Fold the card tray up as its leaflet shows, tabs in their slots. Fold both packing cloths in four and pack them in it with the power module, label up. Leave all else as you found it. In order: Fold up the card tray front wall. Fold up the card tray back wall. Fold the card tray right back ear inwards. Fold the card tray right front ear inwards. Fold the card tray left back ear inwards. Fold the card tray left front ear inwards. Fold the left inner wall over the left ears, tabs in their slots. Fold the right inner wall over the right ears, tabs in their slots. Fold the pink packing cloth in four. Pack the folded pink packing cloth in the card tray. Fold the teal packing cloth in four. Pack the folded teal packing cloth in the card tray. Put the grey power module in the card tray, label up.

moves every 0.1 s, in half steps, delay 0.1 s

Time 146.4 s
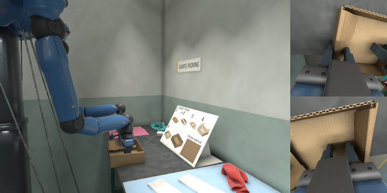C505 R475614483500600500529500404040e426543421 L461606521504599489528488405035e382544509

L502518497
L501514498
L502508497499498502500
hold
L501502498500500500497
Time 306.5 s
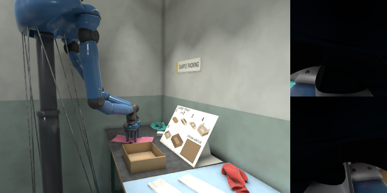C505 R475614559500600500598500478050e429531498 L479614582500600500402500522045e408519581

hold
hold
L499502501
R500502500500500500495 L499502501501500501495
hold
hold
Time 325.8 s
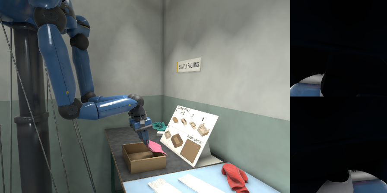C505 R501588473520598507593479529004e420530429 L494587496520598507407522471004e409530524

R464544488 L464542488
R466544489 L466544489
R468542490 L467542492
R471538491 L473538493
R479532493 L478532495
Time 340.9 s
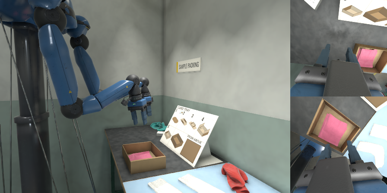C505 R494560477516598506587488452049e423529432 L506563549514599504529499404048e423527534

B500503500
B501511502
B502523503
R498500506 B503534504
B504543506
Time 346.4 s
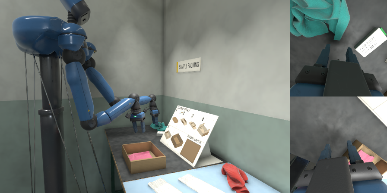C505 R492589534516598506589488457049e422558485 L525599622513599504530500405048e440544597

hold
hold
hold
L506512502499502502500
L513524505499504504496
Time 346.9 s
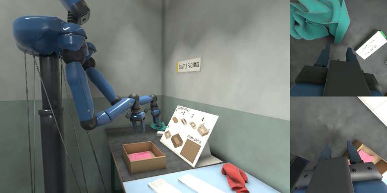C505 R491589534516598506589488457049e422558485 L526599622513599504529500404048e441543597

L514526507499506504500
L512524507499504504493
L512524507499504504500
L512524507500504504500
L507522503
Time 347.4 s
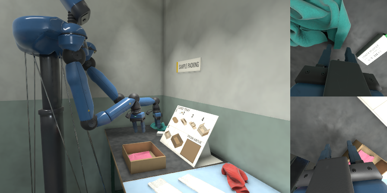C505 R492589534516598506589488457049e422558485 L529607624509600503525500403041e449537600

L502518501
L500518500
L500516500
L500516500
L500516500
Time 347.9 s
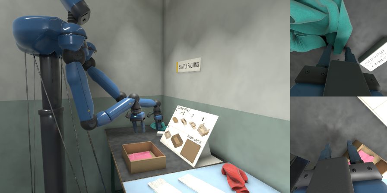C505 R492589534516598506589488457049e422558485 L530612625508600503525501403041e451535600

L500510500
hold
hold
hold
L494496498
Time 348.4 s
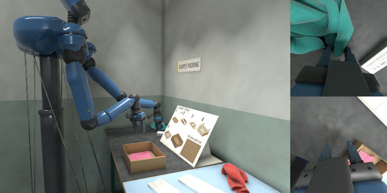C505 R492589534516598506589488457049e422558485 L530614625508600503525501403041e452535600

L493492497500500500495
L495494496
L500498496500500500493
hold
L501500496500500500493
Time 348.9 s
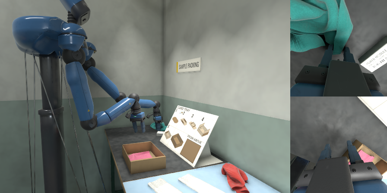C505 R492589534516598506589488457049e422558485 L529613624508600503524501403034e450536600

hold
L500498496500500500494
L500498496
L501500496500500500496
L501500496
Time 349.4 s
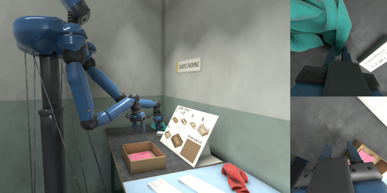C505 R492589534516598506589488457049e422558485 L530613623508600503524501403017e450536599

L501498496500500500495
L501498496
L501500496500500500496
L500500496
L500498496500500500497
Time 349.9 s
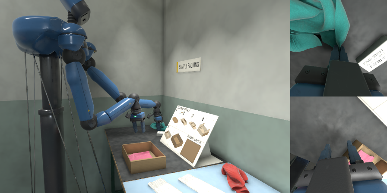C505 R492589534516598506589488457049e422558485 L530613622508600503524501403007e450536599

hold
L501498498
hold
L500500500500500500497
L500500500
hold
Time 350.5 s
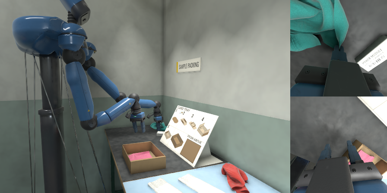C505 R492589534516598506589488457049e422558485 L530613621508600503524501403002e450536598

L500496500500502500504
L498480506501504498500
L493462512501506498500
L493456514501506498500
L494454515501508498500
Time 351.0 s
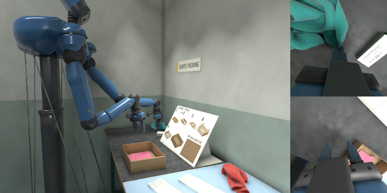C505 R492589534516598506589488457049e422558485 L529606623510599503521501402003e448539599

L495456513500508500500
L493456512502508501500
L488456510506516496500
L478458507507524492500
L471460504509526493500
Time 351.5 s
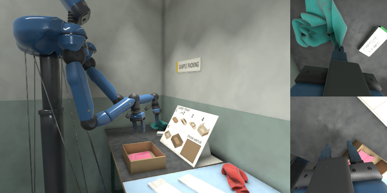C505 R492589534516599506589488457049e422558485 L526594626514599505507504400003e442542599

L471460504509528493500
L473460503509528493500
L473460503509526493500
L475460504509526493500
L475460504508528495500
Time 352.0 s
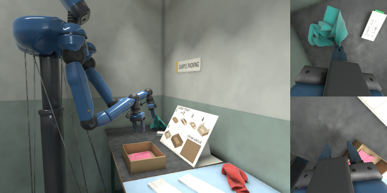C505 R492589534516599506589488457049e422558485 L519582627523597509482513403002e433549597

L473458503509528493500
L473458503509526493500
L473460503509526493500
L474460501509528493500
L472462496514526490500
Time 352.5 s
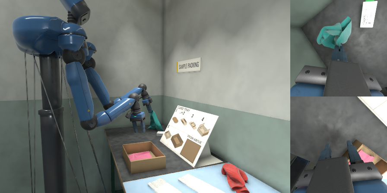C505 R492589534516598506589488457049e422558485 L511571628533594510458524412002e426552596

L473466488520524486500
L472466483523522485500
L472464483523522485500
L473464481523524485500
L473466481525524486500
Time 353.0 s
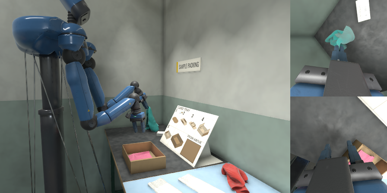C505 R492589534516598506589488457049e422558485 L504562624547586519446545429002e416556591

L475466482523524485500
L473464481523524485500
L473464481523522485500
L473466481523522485500
L471466481523524485500
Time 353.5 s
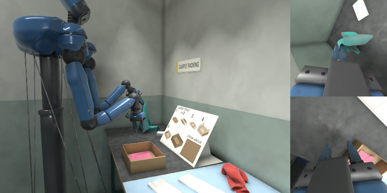C505 R492589534516598506589488457049e422558485 L496551619565572525441568457002e399559584

L472464479523524485500
L474464479523522485500
L475466482522522487500
L485478490514514492500
L495492496
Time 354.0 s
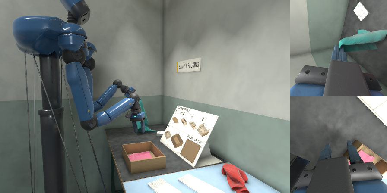C505 R492589534516598506589488457049e422558485 L489543614577559524443581482002e387560580

hold
hold
hold
hold
R498498499
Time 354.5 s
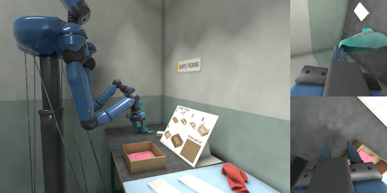C505 R492589534516598506589488457049e422558485 L489542614577559524444581483002e386560580

R498492499e500494500 L500494500e498492499
R500480500e500480500 L500480500e498480499
R500466500e500466500 L500466500e498466499
R500456500e502460501 L500454500e502460501
R500446500e503458503 L500446500e509458503
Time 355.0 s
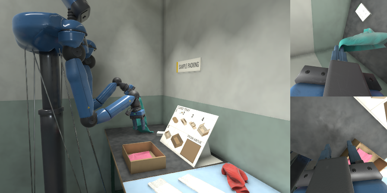C505 R492582534516598506589488457049e422552485 L489535614577559524444581483002e387553580

R500450500e502458501 L498452499e506460502
R500460500e500460500 L500460500e498460499
R500460500e500460500 L500460500e498460499
R500460500e500460500 L500460500e498460499
R500460500e500460500 L500460500e498460499
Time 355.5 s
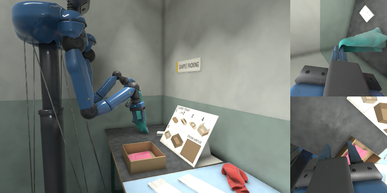C505 R492569534516598506589488457049e423540486 L489523614577559524444581483002e388542580

R498462499e498460499 L500460500e496460499
R498462499e498460499 L500460500e496460499
R500464500e498460499 L500462500e494460498
R500472500e497460497 L498472499e487458495
R500484500e497476497 L498486499e489474496
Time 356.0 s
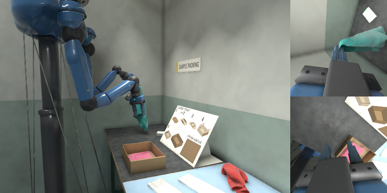C505 R492559534516598506589488457049e422529485 L489513614577559524444581483002e386530580

hold
hold
L502496501
hold
hold
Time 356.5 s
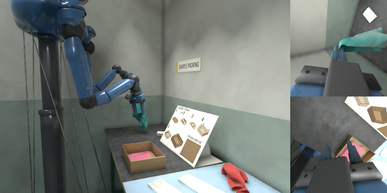C505 R492559534516598506589488457049e422528485 L489513614577559524444581483002e386529580

hold
hold
hold
hold
hold
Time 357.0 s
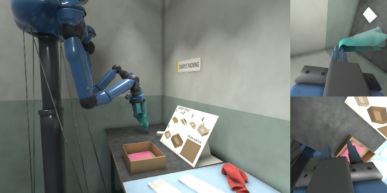C505 R491559534516598506589488457049e422528485 L489512614577559524444581483002e386529580

hold
hold
hold
hold
hold
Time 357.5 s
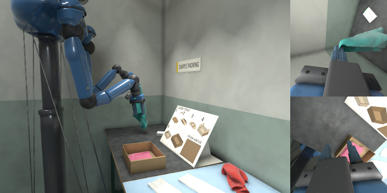C505 R492559534516598506589488457049e422528485 L489512614577559524444581483002e386529580

hold
hold
hold
hold
hold
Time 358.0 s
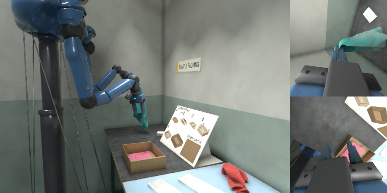C505 R492559534516598506589488457049e422528485 L489512614577559524444581483002e386529580

hold
hold
hold
hold
hold
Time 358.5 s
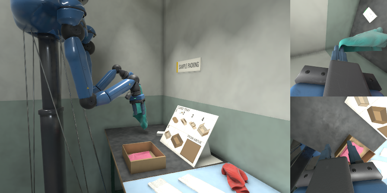C505 R492559534516598506589488457049e422528485 L489512614577559524444581483002e386529580

hold
hold
R499504504507498498500 L500498500489492496500
R495510507514496497500 L501498498479486494500
R495512509516496497500 L501498496474484495500
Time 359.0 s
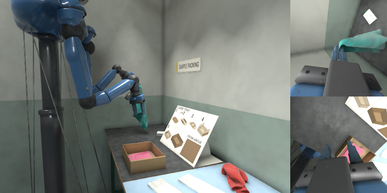C505 R491559535517598510590489457049e421528485 L489512614577559523446581476002e386529580

R495510509516496497500 L501498496472482494500
R497508509517494496500 L503498499474482495500
R495510509517494496500 L503498499474482495500
R495510509517496496500 L503498499472482494500
R495510509516496497500 L503498499474482495500
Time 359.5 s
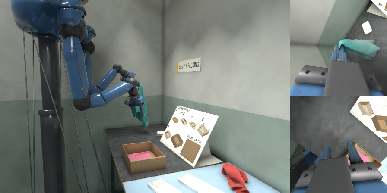C505 R490562537519595526591492460049e416529480 L490512613577560521457573448002e388530581

R495510509516494497500 L501498496474482495500
R495510509517494496497 L501498496474482495500
R495508509517496496500 L503496497474482495500
R495508509516496497500 L503498499472482494500
R497510509516496497500 L501498498472484494500
